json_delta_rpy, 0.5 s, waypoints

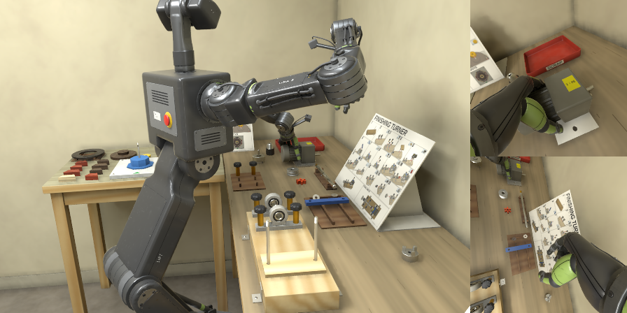R 385 -301 1169, -33 -10 -94, 90 27 -34, 26, tips 15 18 124, 15 75 126, 7 44 74, -10 40 66, -22 39 60. L 639 188 856, 27 -14 -95, -49 -87 -1, 83, tips 15 2 125, 21 -96 126, 4 -97 125, -13 -97 122, -27 -104 102. Base. Camera -550 -1145 1407, 52 80 -29, 83 -55 -5

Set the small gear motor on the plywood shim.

{"right": {"position": {"x": 1.0, "y": 0.1, "z": -0.3}, "rotation": {"roll": 0.2, "pitch": -0.5, "yaw": 0.5}, "thumb": {"thumb_x": 0.2, "thumb_y": 0.1, "thumb_z": 0.0}, "index": {"index_x": 0.2, "index_y": 0.8, "index_z": -0.1}, "middle": {"middle_x": 0.0, "middle_y": 0.0, "middle_z": -0.5}, "ring": {"ring_x": 0.0, "ring_y": 0.0, "ring_z": -0.3}, "little": {"little_x": 0.2, "little_y": 0.0, "little_z": 0.0}}, "left": {"position": {"x": -1.5, "y": -4.0, "z": -4.1}, "rotation": {"roll": -0.6, "pitch": -0.2, "yaw": -0.7}, "grip": 0.54, "thumb": {"thumb_x": 0.2, "thumb_y": -11.5, "thumb_z": -0.5}, "index": {"index_x": -0.3, "index_y": 7.7, "index_z": -1.2}, "middle": {"middle_x": 0.0, "middle_y": 16.4, "middle_z": -0.4}, "ring": {"ring_x": 0.1, "ring_y": 17.3, "ring_z": 0.0}, "little": {"little_x": -1.1, "little_y": -0.4, "little_z": -0.2}}, "base": {"forward": -0.2, "left": -0.3, "turn_left": 0.0}}
